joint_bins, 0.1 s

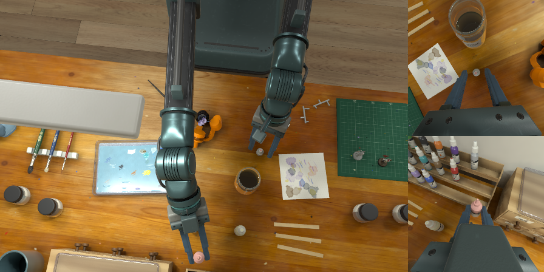R joints -5 230 230 17 -43 -22, 1078 -28 96, 71 26 -65, 34 -94 -1, 23. L joints -5 124 145 0 -70 166, 798 101 27, 33 -3 -94, -31 -95 -8, 42. Torso joints 513. Camera 1051 -17 955, -28 -4 -96, -12 99 0

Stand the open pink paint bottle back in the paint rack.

128 128 128 128 128 128 60 128 120 120 129 148 128 133 128
